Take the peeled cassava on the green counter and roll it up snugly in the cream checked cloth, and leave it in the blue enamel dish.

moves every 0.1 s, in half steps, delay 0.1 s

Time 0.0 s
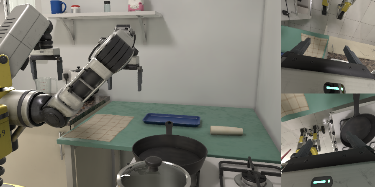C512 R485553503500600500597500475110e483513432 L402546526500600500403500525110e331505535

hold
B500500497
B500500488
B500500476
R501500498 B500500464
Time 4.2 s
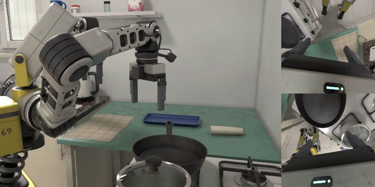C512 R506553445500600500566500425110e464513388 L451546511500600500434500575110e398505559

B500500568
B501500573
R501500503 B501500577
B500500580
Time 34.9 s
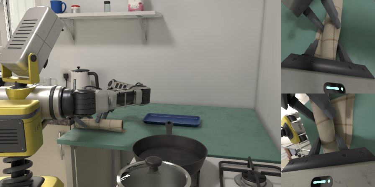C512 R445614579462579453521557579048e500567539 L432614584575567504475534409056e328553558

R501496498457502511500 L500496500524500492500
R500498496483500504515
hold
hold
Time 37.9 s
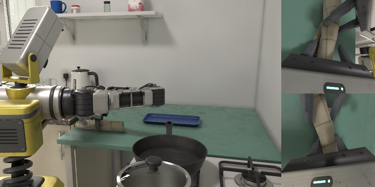C512 R445615581487589544524460588044e515563520 L431616583564568464474476407068e340564559

R496494495413500525500 L501494503564500482488
R495490497421500523500 L501492503559500483500
R495490497439500518500 L501492503545500486462
R499492497465502511500 L502494501526502493500
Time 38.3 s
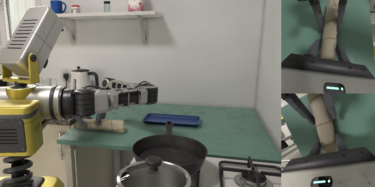C512 R445614580471595486526521594044e507564532 L431615584572569495474521406056e328555558

R498494496485500505500 L501498503511500498500
hold
R498498496496498502518
hold
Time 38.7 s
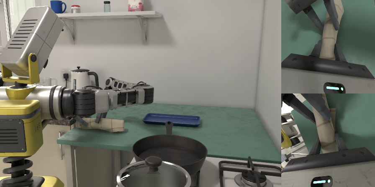C512 R445614580467591473526536590045e504565536 L431614583574567503475532409041e327553558

R501500498
hold
R500502500504500498505 L500498500496500500500
R502506501533500490500 L500502500481500504500
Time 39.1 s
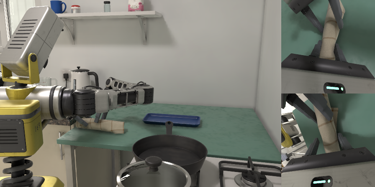C512 R445613580467590472525537589063e504565536 L431614584574567503475533409041e327553558

R503508502564500482500 L498506499462500511500e523524505
R503506502581500478500 L500506496452500512500
R502504504583500477500e538490441 L500506496449500513500
R500504504578500479493 L499506497454500513500
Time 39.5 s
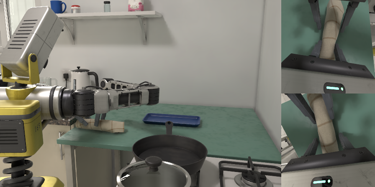C512 R445615580478597509527497596068e511564527 L431615584570570487473509404041e331557559

R499502502568498482500 L499504497459500512500
R499500502548498488500 L499504497471500508500
R499498502 L499502497
R501500503506500499500
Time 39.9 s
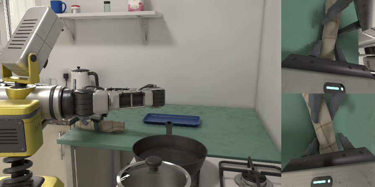C512 R445615580490583554523449583068e515565519 L431616583565568466474478406041e340563559

hold
hold
R501498503
hold
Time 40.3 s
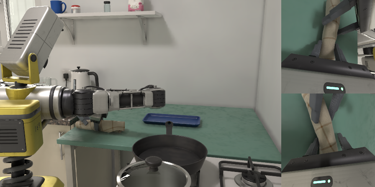C512 R445616580490582556522447582061e515565519 L431616583565568466475477406041e340563559

hold
R501498503500500500467 L498500499499502502525
hold
hold
hold
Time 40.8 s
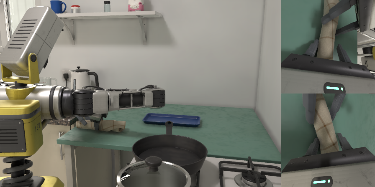C512 R445615581490582556523447582061e515565519 L431616583564568465474477406066e340563559

hold
hold
hold
hold
R502502497 L496490502500500500504
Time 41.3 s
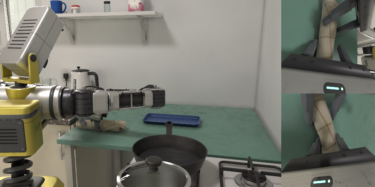C512 R445615581490582556522447581049e515565519 L431616583564569465474477406066e340563559

R504498498 L488474507
R509486497 L475454513
R517468496 L463436514501500498500
R524448496 L450428508506500499500
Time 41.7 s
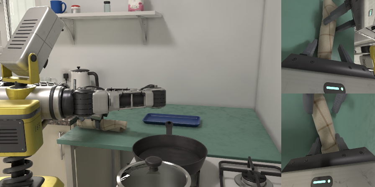C512 R446613580490583556523447582048e516565517 L427609585564569465474477406070e338560559

R533434497 L439434499509500497500
R551434506 L432446487512500496500
R572446518503498499500 L427456477517500496500e407458474
R589462528504498498500 L426460471517500496500e407462467
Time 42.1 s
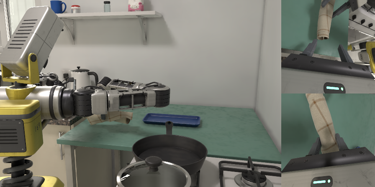C512 R455600581490582556522447582048e519561510 L414596584566569471474485405070e323551557

R599476538 L426464471517502496500e411474462
R602484544503500499500 L436470478515502495500e427480462
R604488545503498499500 L451478483509500497500
R605490544504498498500 L472486489506500499500
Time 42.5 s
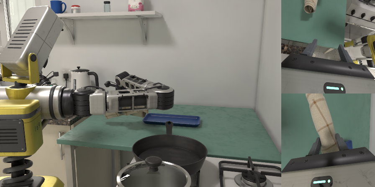C512 R477596589489581557521446581048e522560499 L399588578568570480474498404070e304544549

R608492543 L489494495
R605494544
R605498544503498499500
R605502544
